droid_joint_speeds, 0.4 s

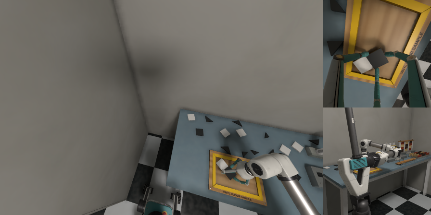R joints 127 87 -100 116 -84 100 46, 438 -386 33, 0 0 -100, -96 27 0, 59, tips 0 -37 199, 29 17 199, -33 18 199. Torso joints 161. Base. Camera 278 6 861, 54 13 -83, 23 -97 -1

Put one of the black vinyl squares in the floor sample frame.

[-0.03, 0.01, -0.01, 0.01, -0.02, -0.04, -0.03, 0.75, 0.000, 0.000, 0.000, 0.000, 0.000, 0.000, 0.000, 0.000, 0.000, 0.000, 0.000, 0.000, 0.000]
